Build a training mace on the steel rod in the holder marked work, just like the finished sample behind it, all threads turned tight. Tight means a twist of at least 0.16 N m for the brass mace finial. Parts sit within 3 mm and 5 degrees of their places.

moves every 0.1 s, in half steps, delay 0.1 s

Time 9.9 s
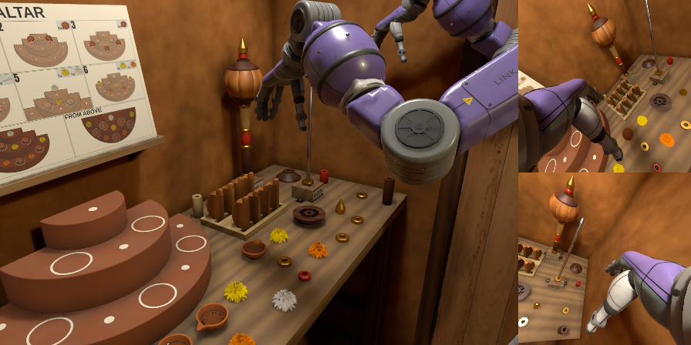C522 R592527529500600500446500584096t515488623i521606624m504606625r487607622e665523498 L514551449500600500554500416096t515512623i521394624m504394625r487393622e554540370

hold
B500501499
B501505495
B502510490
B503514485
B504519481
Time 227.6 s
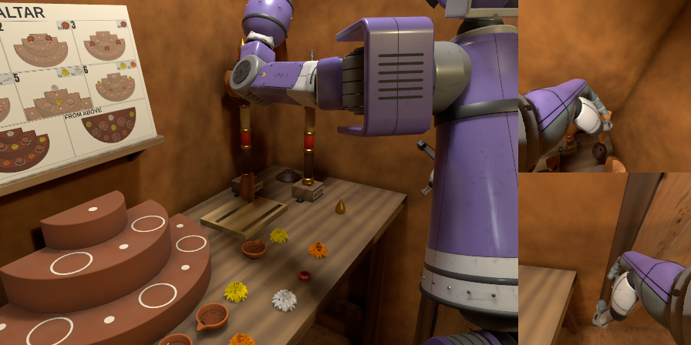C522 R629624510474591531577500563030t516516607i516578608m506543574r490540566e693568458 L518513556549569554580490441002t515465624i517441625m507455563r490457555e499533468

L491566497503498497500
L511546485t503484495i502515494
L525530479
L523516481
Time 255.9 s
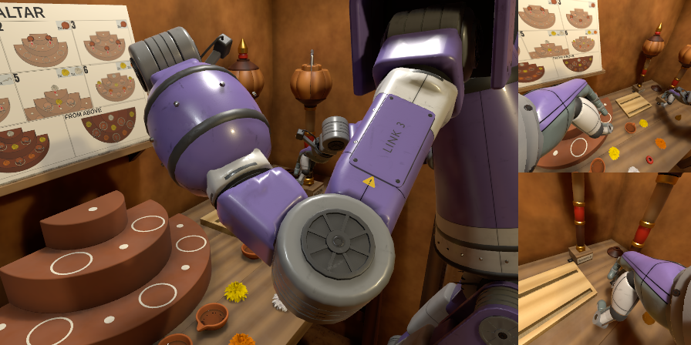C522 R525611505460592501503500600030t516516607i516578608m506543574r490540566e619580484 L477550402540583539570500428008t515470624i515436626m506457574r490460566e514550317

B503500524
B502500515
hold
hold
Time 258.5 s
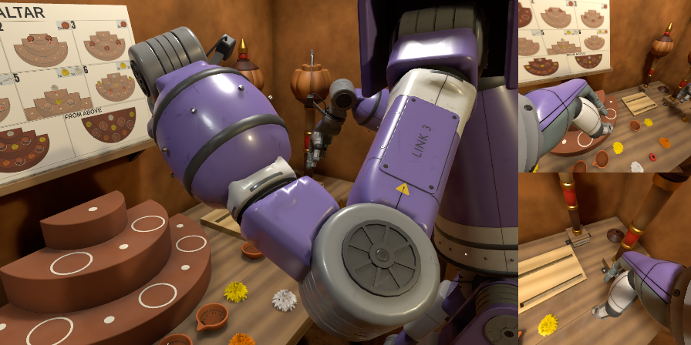C522 R543598509474587457495543590035t515511624i515580625m506543574r490540566e628569498 L477550395538583541574500433008t515470624i515436626m506457574r490460566e520550312

R603472531475484504500
R596486524483484512500i500498500
R581498519494486519500t500507499i500492499m500500498r500500498
R563512523505488521500t500502500i499500500m500501500r499500500
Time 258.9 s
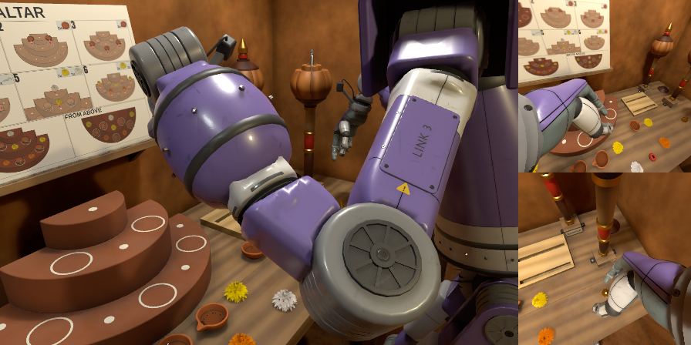C522 R561594514474579445483553583029t515515624i515576625m506543574r490540566e644563495 L477550395538583541574500433008t515470624i515436626m506457574r490460566e520550312

R548522537511490524500m500500501r500500501
R524532556516494524500r500500501
R505544573523496525500i500502500
R486548580526498522500
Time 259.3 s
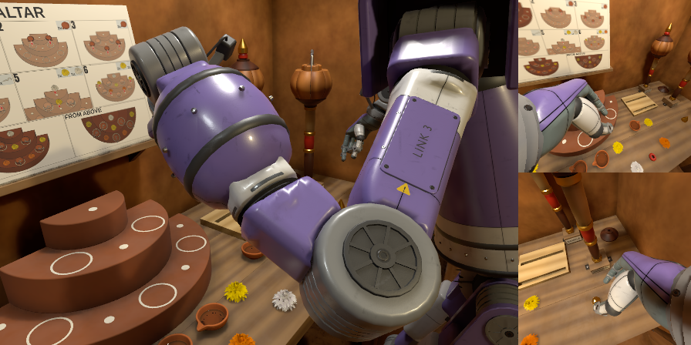C522 R569599523464578450469541586027t515517624i515576625m506543574r490540566e654563482 L477550395538583541574500433008t515470624i515436626m506457574r490460566e520550312

R472550586528502520500
R462548588527504517500
R455550586529504516500
R450548585529506513500
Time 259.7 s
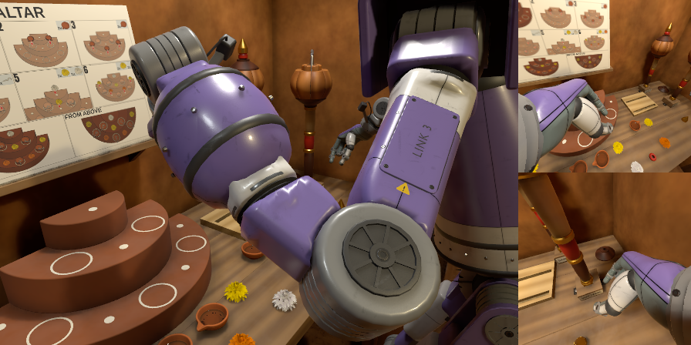C522 R563609542452581465465519592028t515517624i515577625m506543575r490540566e648568481 L477550395538583541574500433008t515470624i515436626m506457574r490460566e520549312

R448548585530508512500
R445544582527506509500
R440542578526504505500
R439534571521498501500
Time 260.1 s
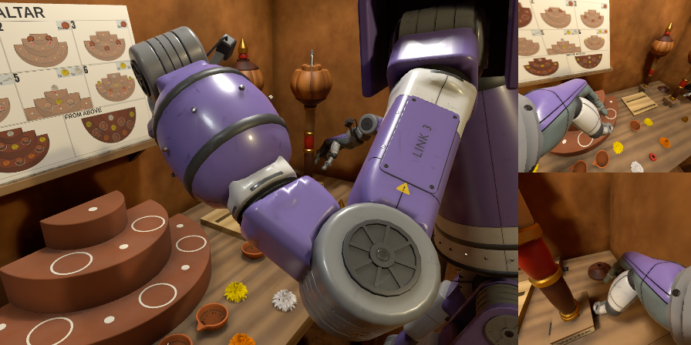C522 R552619560445582483468499595028t515517624i515577625m506543575r490540566e635574486 L477550395538583541574500433008t515470624i515436626m506457574r490460566e520549312

R440526561515492495500
R444516554511486488500
R445508547507484484500
R452504540505484483500
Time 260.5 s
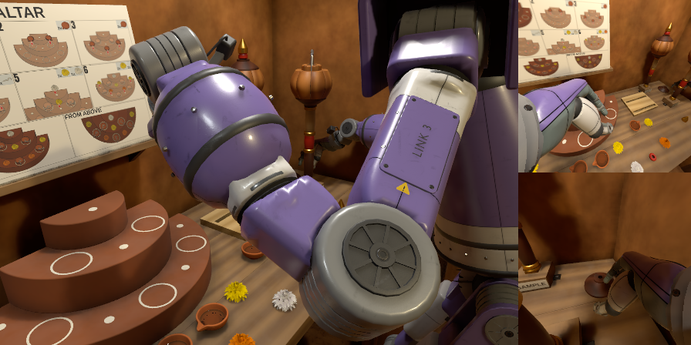C522 R539625574452587486459491591028t515517624i515577625m506543575r490540566e616571500 L477550395538583541574500433008t515470624i515436626m506457574r490460566e520549312

R459504533504484484500
R472500521504488490500
R489498509
R499500501501500499500
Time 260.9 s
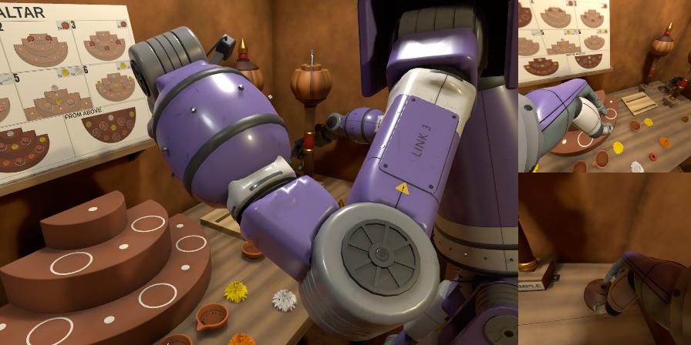C522 R533625578460590484451493587028t515517624i515577625m506543575r490540566e607567506 L477550395538583541574500433008t515470624i515436626m506457574r490460566e520549312

hold
R500500500
hold
hold
R500514500
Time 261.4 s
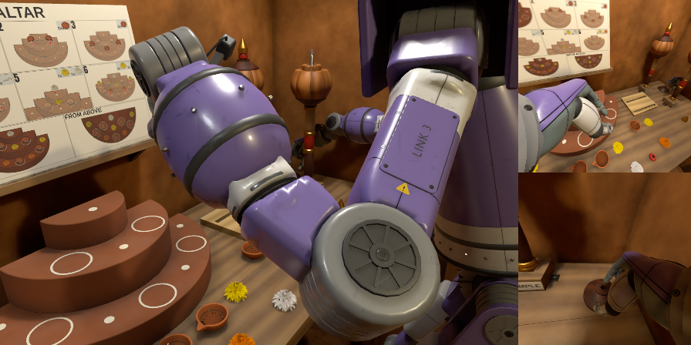C522 R533625578460590485451493587028t515517624i515577625m506543575r490540566e607567506 L477550395538583541574500433008t515470624i515436626m506457574r490460566e520549312

R497528500
R497532497
R499524499
R500520500
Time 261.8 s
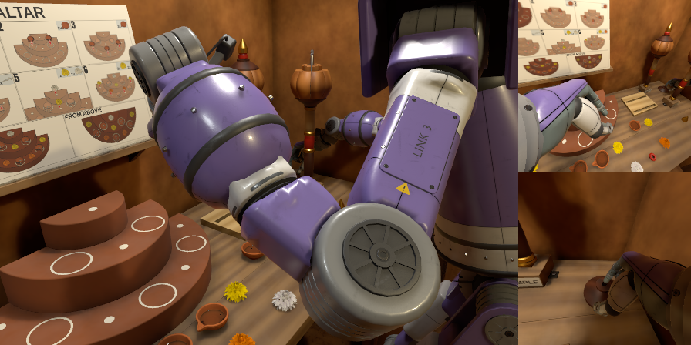C522 R533630578460590485451493587028t515517624i515577625m506543575r490540566e604567506 L477550395538583541574500433008t515470624i515436626m506457574r490460566e520549312

R500520500
R500520500
R501518499
R503506497
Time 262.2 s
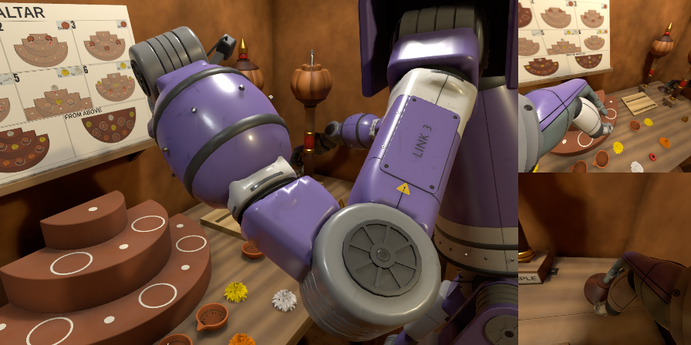C522 R533633579459590485451492587027t515517624i516576625m506543575r490540566e602567506 L477550395538583541574500433008t515470624i515436626m506457574r490460566e520549312

R503490497i499502501
R501474501
R500464500i499500500
R501476499i500499500
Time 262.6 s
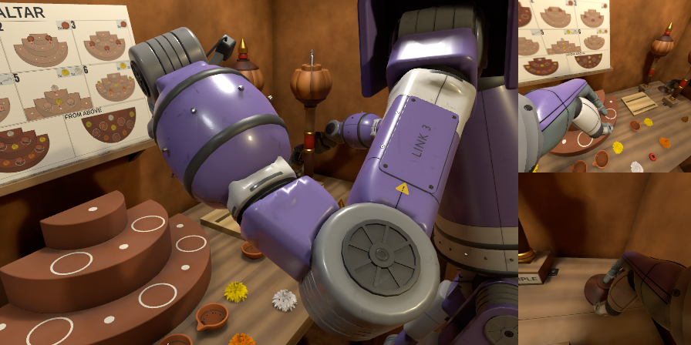C522 R533630579460590485451493587028t515517624i515578626m506543575r490540566e605567506 L477550395538583541574499433008t515470624i515436626m506457574r490460566e520549312

hold
hold
hold
hold
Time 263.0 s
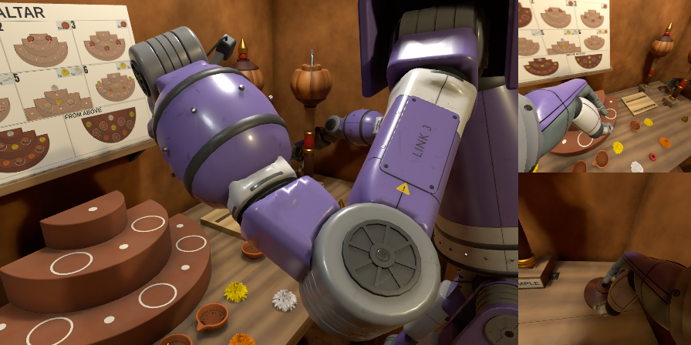C522 R533628578460590485451493587028t515517624i515577626m506543575r490540566e606567506 L477550395538583541574500433008t515470624i515436626m506457574r490460566e520549312

hold
hold
R501510501
R501520501
R500524500
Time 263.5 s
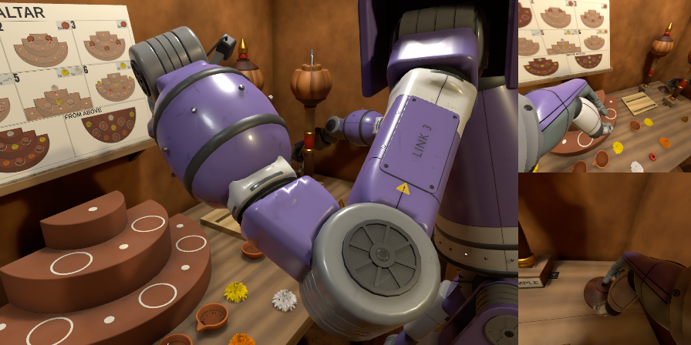C522 R533630579460590485451493587028t515517624i515577626m506543575r490540566e605567506 L477550395538583541574500433008t515470624i515436626m506457574r490460566e520549312

R500520500500498500500
R500520500
R500518500
R501520501
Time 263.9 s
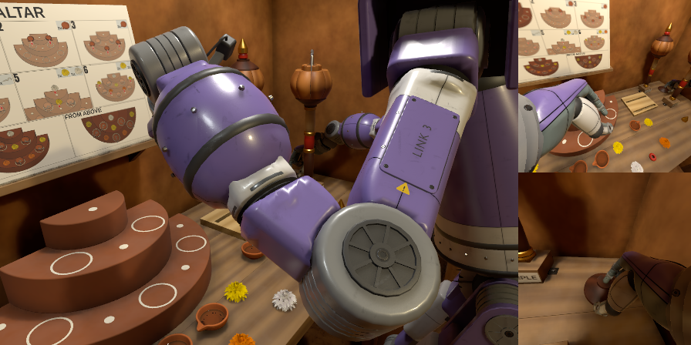C522 R533633579459590485450492586027t515517624i516575626m506543575r490540566e602567506 L477550395538583541574500433008t515470624i515436626m506457574r490460566e520549312

R503524500i499502500
R503514497
R501496499i498504500
R501484499
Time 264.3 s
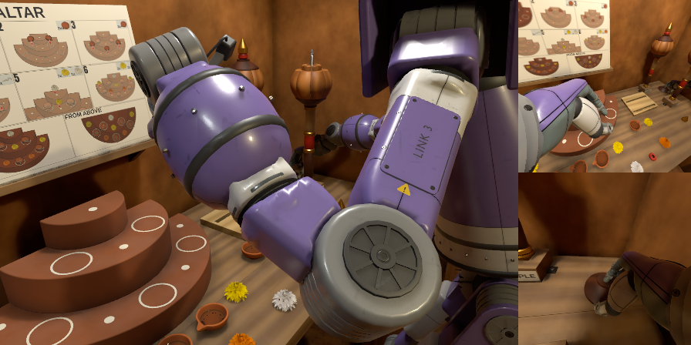C522 R533634579460590485450492586027t515517624i516576625m506543575r490540566e601567506 L477550395538583541574500433008t515470624i515436626m506457574r490460566e520549312

R500474500
R500470500
R500472500
hold
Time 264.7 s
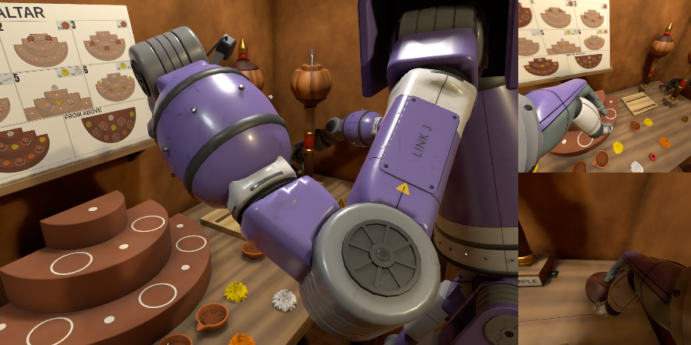C522 R533629579460590485450493587029t515517624i514578625m506543575r490540566e604567506 L477550395538583541574500433008t515470624i515436626m506457574r490460566e520549312

R500494500
hold
Ri500499500
hold
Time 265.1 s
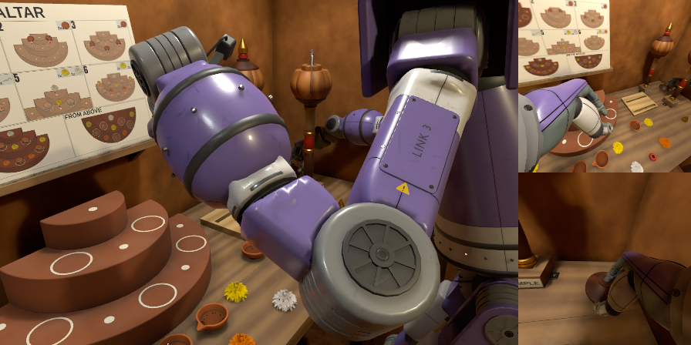C522 R533628579460590484450493587029t515517624i514578625m506543575r490540566e606567506 L477550395538583541574500433008t515470624i515436626m506457574r490460566e520549312

R507496496500502500500
R521490484500506503500
R539482470500508503500i501499500
R554474457502512504500
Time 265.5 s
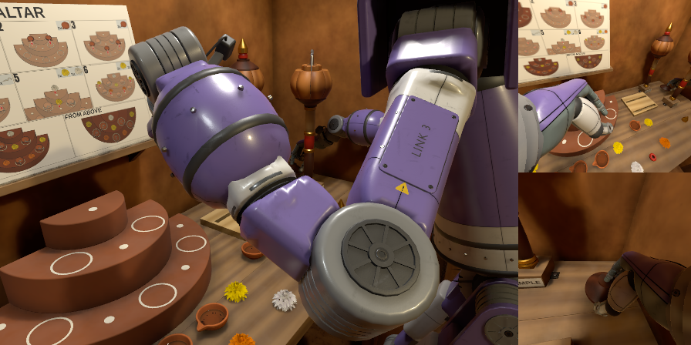C522 R536626576459590486453492588028t515517624i514577625m506543575r490540566e609568505 L477550395538583541574500433008t515470624i515436626m506457574r490460566e520549312

R565468448502512504500
R570466442500512506500
R570464440500510503500
R576462434e584502434
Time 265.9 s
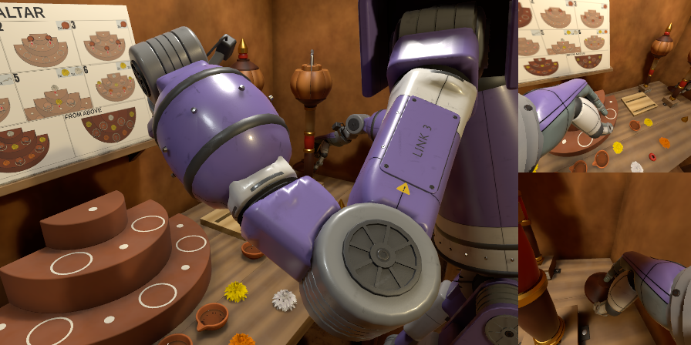C522 R552618564455589491462490592028t515517624i515577625m506543575r490540566e633572491 L477550395538583541574500433008t515470624i515436626m506457574r490460566e520549312

R573460431499502499500e580492438
R573460425497500497500e579482439
R564460417496494496500e574474441
R551460411496490496500e569470444
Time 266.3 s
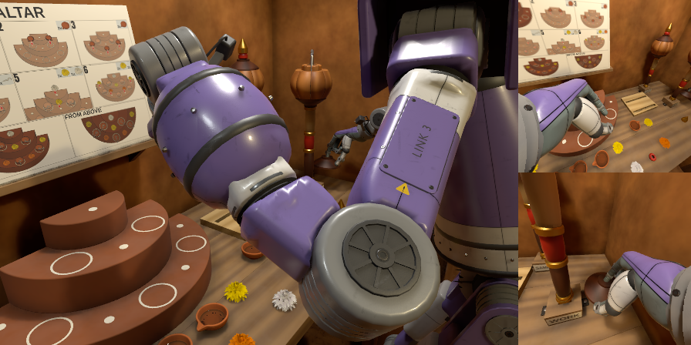C522 R565610551457590491463491592028t515517624i515577625m506543575r490540566e646570481 L477550395538583541574500433008t515470624i515436626m506457574r490460566e520550312

R529462404497484494500
R507466402497476494500i499500499
R480470404497470497500
R454478405496466499500
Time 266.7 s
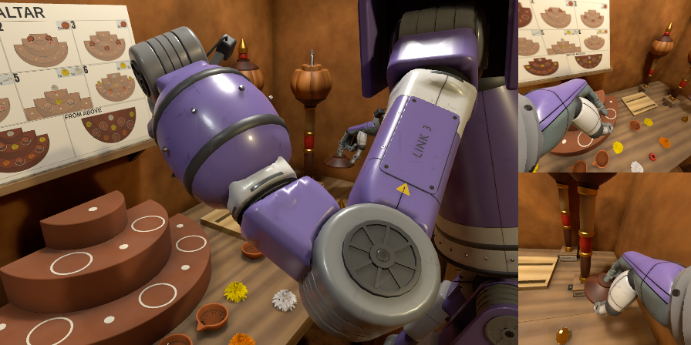C522 R568602528462591483448494585028t515517624i515576625m506543575r490540566e660563470 L477550395538583541574500433008t515470624i515436626m506457574r490460566e520549312

R432484415496464499500
R417488422499462499500i500500501
R411490431499462499500
R407492432497462500500
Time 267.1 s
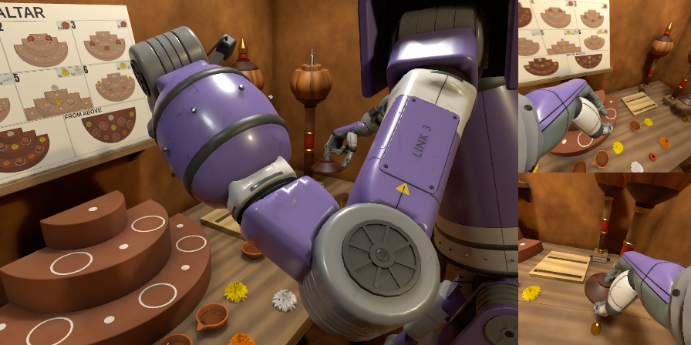C522 R555599513468591474430495571028t515517624i514577625m506543575r490540566e657563475 L477550395538583541574500433008t515470624i515436626m506457574r490460566e520549312

R409488434497464500500
R409486431499466501500i501500500
R411480428499468501500
R414476425499468501500e409532533
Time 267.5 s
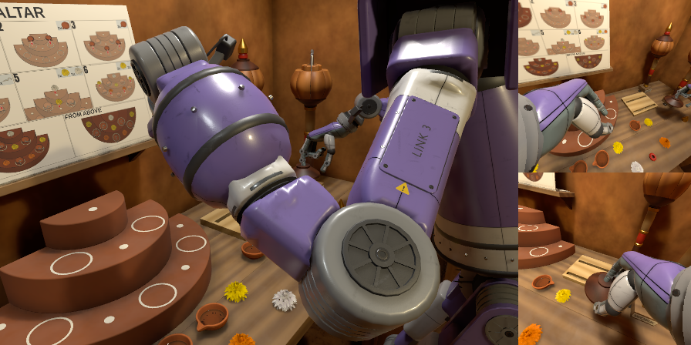C522 R534596496477591466413496549028t515517624i515577626m506543575r490540566e639569490 L477550395538583541574499433008t515470624i515436626m506457574r490460566e520549312

R420468425499470501500i500499500
R422462422500474503500
R430456423500478503500
R439450421500480503500
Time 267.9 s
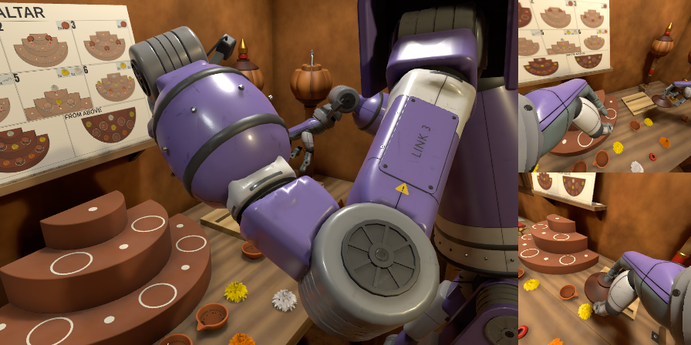C522 R518589480483591462405496532028t515517624i515576626m506543575r490540566e619575494 L477550395538583541574499433008t515470624i515436626m506457574r490460566e520549312

R446444423500484503500
R454442427499486504500
R461448436499488504500
R473462453499492501500
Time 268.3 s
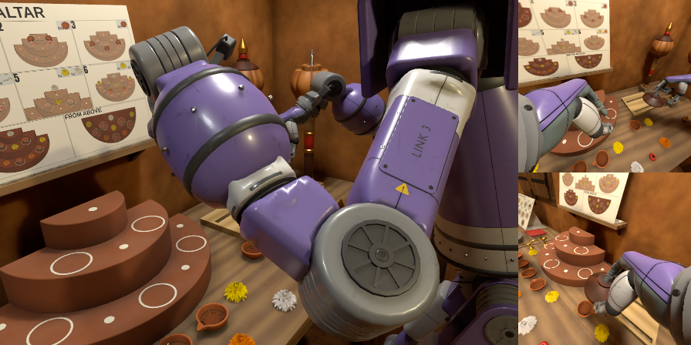C522 R509578466485591460403494522028t515517624i515576626m506543575r490540566e604577494 L477550395538583541574500433008t515470624i515436626m506457574r490460566e520549312

R483478471499496501500i500500499
R493490488
Ri499501500
hold
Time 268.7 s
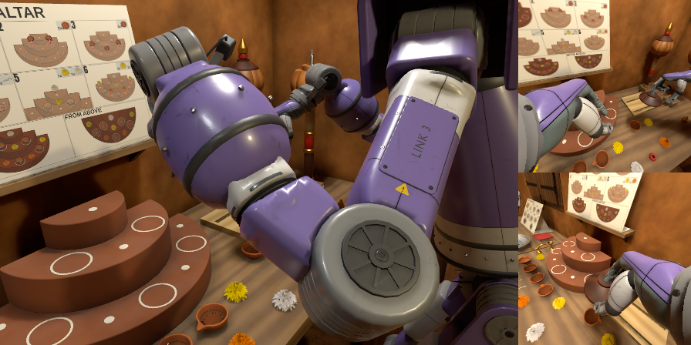C522 R506574461485590460402493520028t515517624i515576625m506543575r490540566e595577493 L477550395538583541574500433008t515470624i515436626m506457574r490460566e520550312

hold
hold
B500500497
B499499489
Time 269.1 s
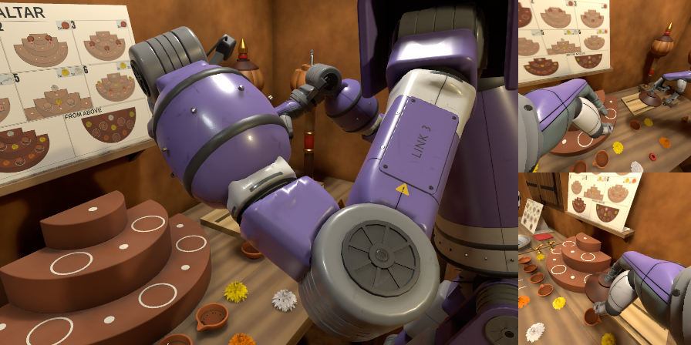C522 R506574461485590459402493520028t515517624i514577625m506543575r490540566e596577493 L477550396538583541574500433008t515470624i515436626m506457574r490460566e520550312

B497499477
Ri501499500 B495498464
B494497453
B492497443
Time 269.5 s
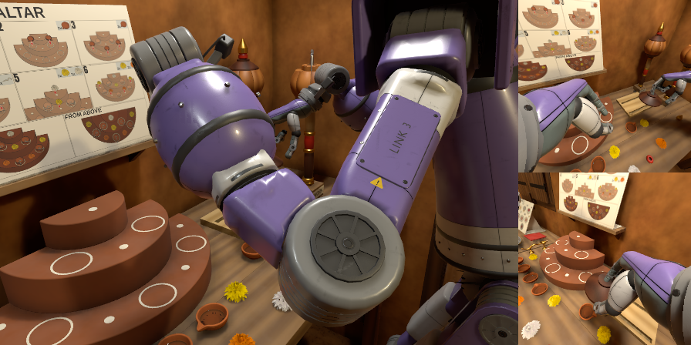C522 R512574467482590461404493527028t515517624i515577625m506543575r490540566e602577492 L478550404541583538568500427008t515470624i515436626m506457574r490460566e516550317

B491497434
B491496428
B491496424
B490496422
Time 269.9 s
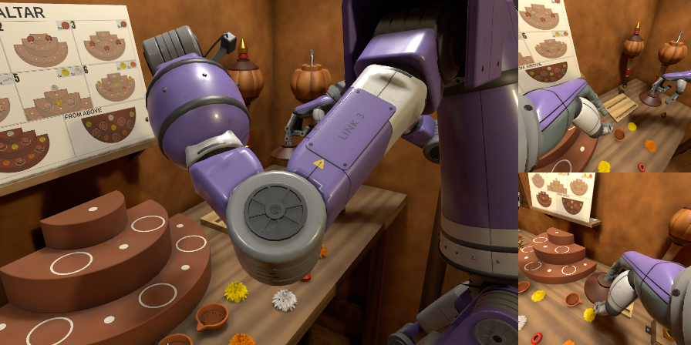C522 R529574480475590465411493546028t515517624i515577625m506543575r490540566e622577487 L484550425548583529553499415008t515470624i515436626m506457574r490460566e504549331

B490496422
B490496424
B491496431
B492497438
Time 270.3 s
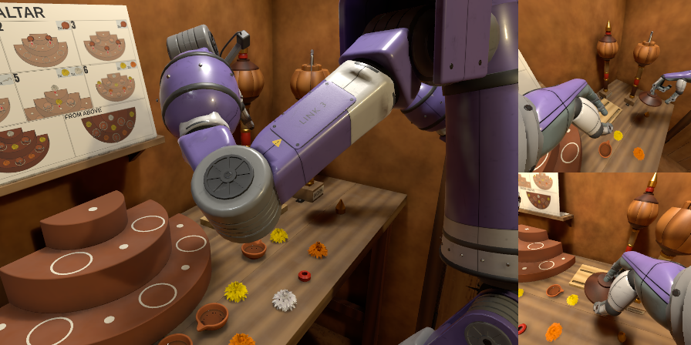C522 R552574491467590472424493564028t515517624i515577625m506543575r490540566e643577477 L495550447553583517532499405008t515470624i515436626m506457574r490460566e493549351

Ri499500500 B493497447
B494498456
B496498469
B498499483
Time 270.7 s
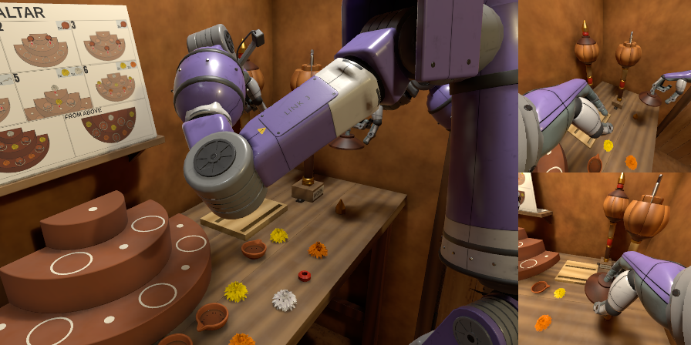C522 R569574495463590477435493576028t515517624i514577625m506543575r490540566e659577465 L506550461555583509517499401008t515470624i515436626m506457574r490460566e488549369

hold
hold
hold
Ri501499500
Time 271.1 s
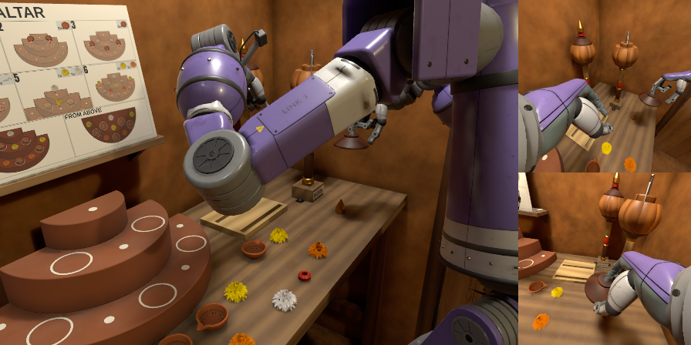C522 R569574495463590477436493576028t515517624i514577625m506543575r490540566e660577464 L506550462555583509516500401008t515470624i515436626m506457574r490460566e488550370

hold
hold
hold
Re510492510
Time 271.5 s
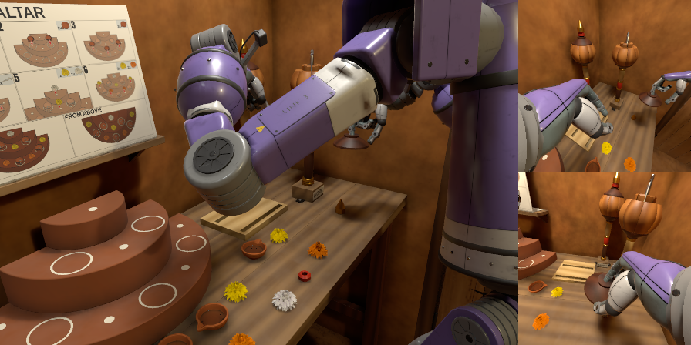C522 R570574495463590477436493576028t515517624i515576625m506543575r490540566e660577464 L506550462555583509516500401008t515470624i515436626m506457574r490460566e488550370

Re529474527
Re545458542
Re547452547
Ri499501500e543448545
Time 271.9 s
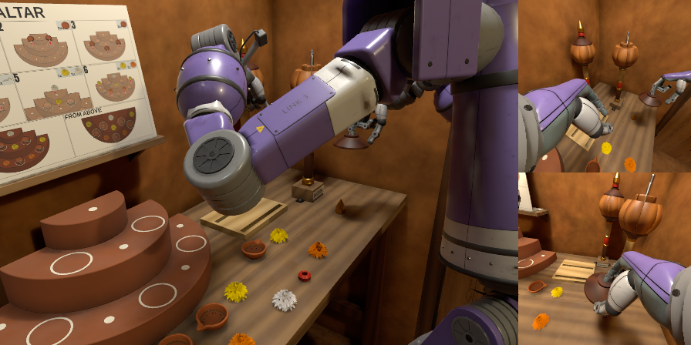C522 R570574495464590478436493576028t515517624i515576625m506543575r490540566e665572469 L506550462555583509516500401008t515470624i515436626m506457574r490460566e488550370

Re535452538
hold
hold
hold
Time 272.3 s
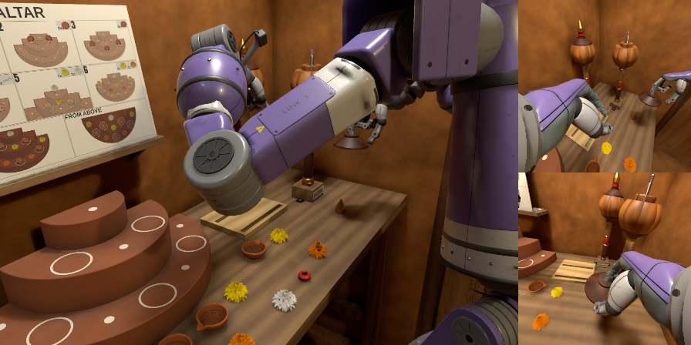C522 R570574495463590477436493576028t515517624i515577625m506543575r490540566e672564476 L506550462555583509516500401008t515470624i515436626m506457574r490460566e488550370

R495482506
R489462515 Lt500506500i500494500
R481440532503504500500 Lt500512500i500489500
R472424545504506501500i501500500 Lt500516500i500484500
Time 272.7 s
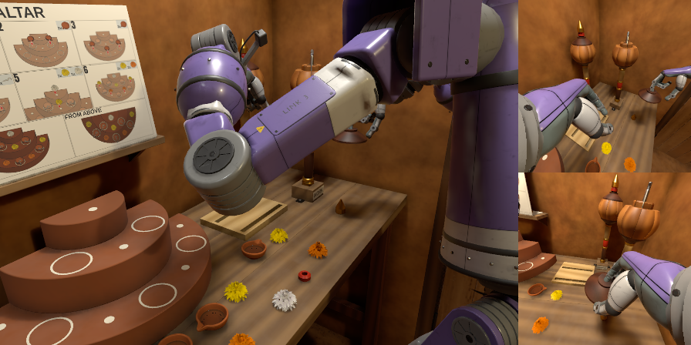C522 R568569497463590478436493576028t515517624i515577625m506543575r490540566e670563479 L506550462555583509516500401013t515473624i515433626m506457574r490460566e488550370

R469406548503506503500 Lt501518500i500483500
R472398542501506501500 L500498503t501518500i500482500
R480392530501508499500i500499500e445438556 L502488518501500501500t500518500i500482500
R485386522500508500500e448430553 L504478539502502504500t500518499i500483498
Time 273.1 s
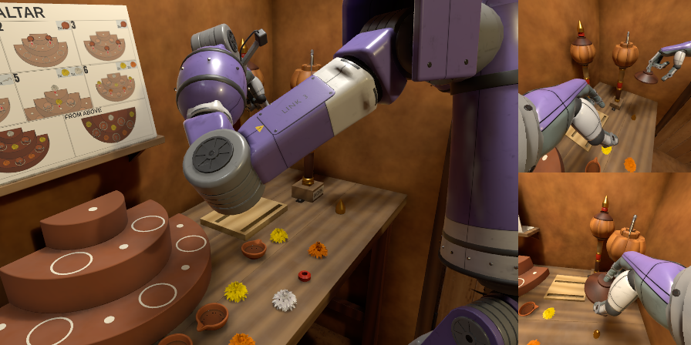C522 R562550506462590481440491579028t515517624i515577625m506543575r490540566e658555490 L506550462555583509516500401046t515495625i515411626m506457574r490460566e488549370

R493390510500508500500 L506468563503502506500t500515498i500487497
R497398500500508500500 L508462576503502506500i500492498
R500404492500508500500 L508460579503502506500e470464582
R504404484500508500500e471426528 L510462580503500506500e486498602
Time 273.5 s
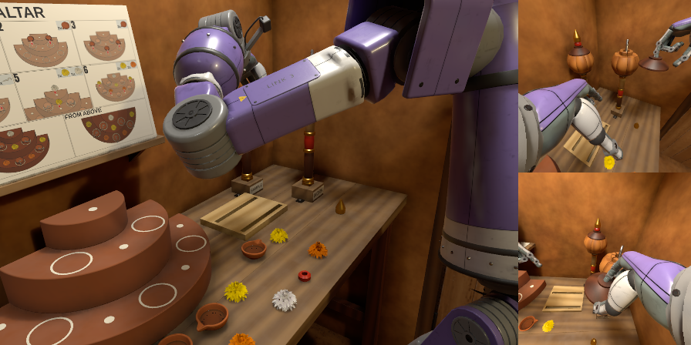C522 R561524508461591484445491583028t515517624i515576625m506543575r490540566e646537501 L508542478552585508514502401072t515512623i515394623m506457574r490460566e479538384

R505414480500506500500e492414526 L513464583503502506500e499510612
R506422479500506500500i499501499e508406521 L516462591502502507500e507502621
R504436487500506500500e515414514 L519458600502502507500
R492456512499506501500e507438507 L520460601500502508500
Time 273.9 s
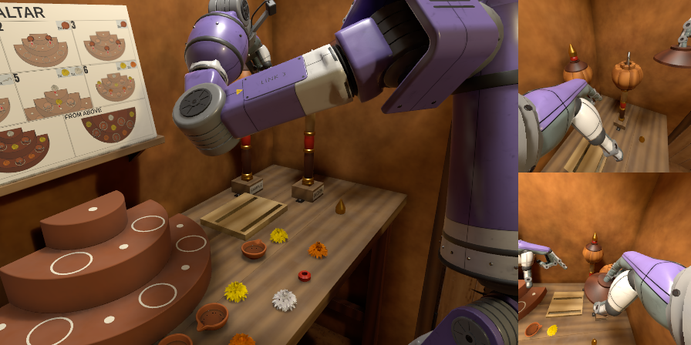C522 R562508504460591486449491586028t515517624i515577625m506543575r490540566e646519505 L511534496548587508512503401072t515512623i515394624m506457574r490460566e480538409

R476472540499506501500e492462503 L519460603500504508500
R463490566497508500500i500500501e477484501 L518464601502504507500
R453500582500508500500e469490501 L518464601502502507500
R451504591500508500500 L518464601502502507500
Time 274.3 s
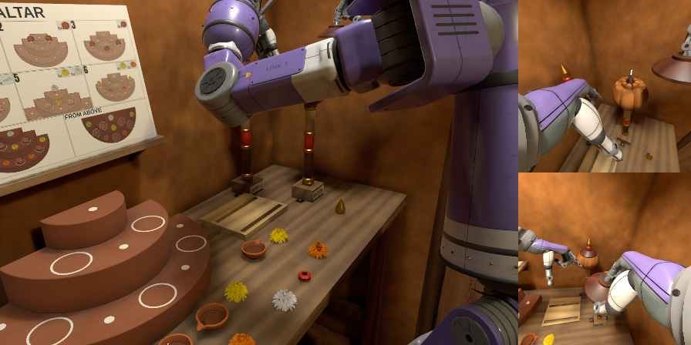C522 R556504514460591486453493588028t515517624i514578625m506543575r490540566e644514506 L514527515544589506509503400072t515512623i515394624m506457574r490460566e485533427

R453508591500510500500i501499500 L519464603502502507500
R456510582501510501500 L520462601502502507500
R464516568501508501500 L524470591502502507500
R476526543e479518496 L533486561
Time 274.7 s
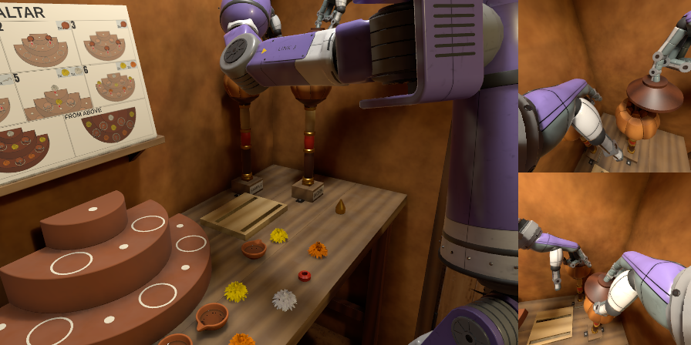C522 R547506532460591488459494591028t515517624i515577625m506543575r490540566e636512506 L519519536540591505507503400072t515512623i515394624m506457574r490460566e496521447

R488530522 L535500533
R496520507 L522504512501500501500
hold
hold
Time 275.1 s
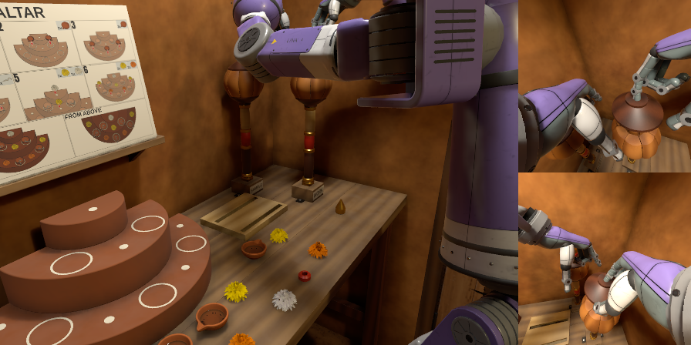C522 R544511536459591488460493591028t515517624i515577625m506543575r490540566e633515505 L524518543539592505506503400072t515512623i515394624m506457574r490460566e503517454

hold
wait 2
R500502500503500500500i499500500
R500506500504502498500
R500510500504502498500
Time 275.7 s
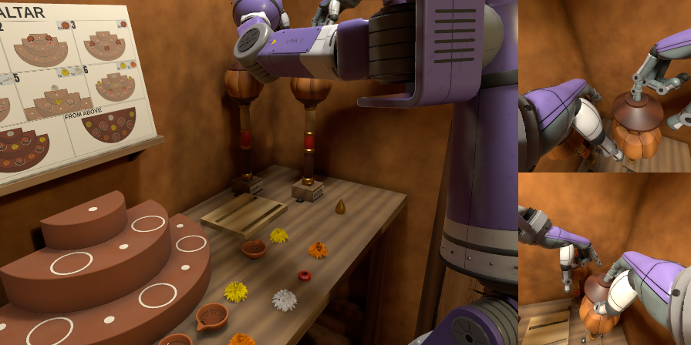C522 R544511536459591490460492591028t515517624i515577625m506543575r490540566e633515505 L524519543539592506506504400072t515512623i515394624m506457574r490460566e503517454

R500510500
R500510500501500499500
R500510500
R500510500
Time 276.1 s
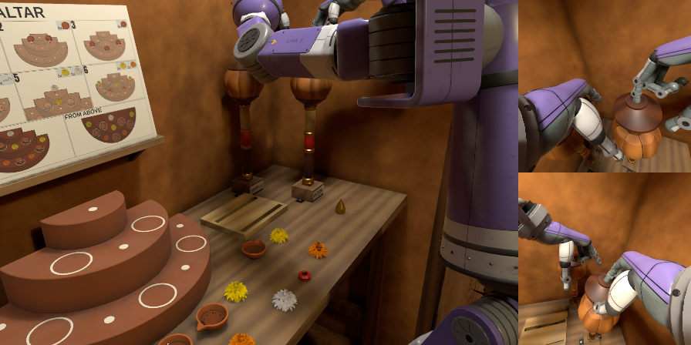C522 R544513536460591491460491591028t515517624i514577625m506543575r490540566e633516505 L524519543539592506506504400072t515512623i515394624m506457574r490460566e503517454

R500510500i501499500
R500510500
R500510500
R500510500
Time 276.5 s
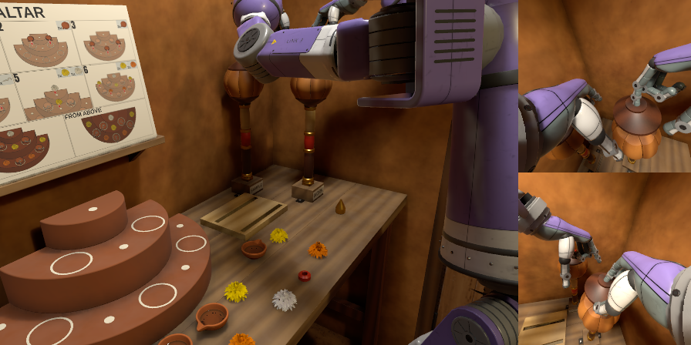C522 R544515536460591492460491591028t515517624i515577625m506543575r490540566e634518505 L524519543539592506506504400072t515512623i515394624m506457574r490460566e503517454

R500510500
hold
R500502500
hold
